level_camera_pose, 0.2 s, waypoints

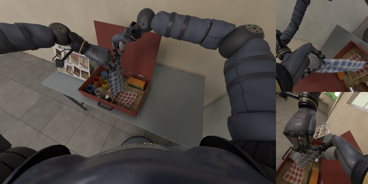R -109 324 432, -22 97 -8, -87 -16 47, 0, tips 17 44 124, 25 51 126, 6 46 124, -10 43 56, -22 42 51. L -140 345 361, 29 91 30, -89 14 44, 0, tips 13 -42 124, 24 -47 125, 7 -53 126, -10 -43 56, -22 -42 51. Base. Head -3 58. Camera 726, 0 85 53, 100 0 0
R473581358478597492413484547000t500500500i500500500m500500500r500500500l500500500 L465586340529591530411514544000t500500500i500500500m500500500r500500500l500500500 B500500500 E500500

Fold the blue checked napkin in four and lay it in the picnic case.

R473581358479597491413485547000t503533481i493481491m498485490l501499500 L465587340532587537412513545000t507465481i494516492m497520488r499500500l501501501 E500499
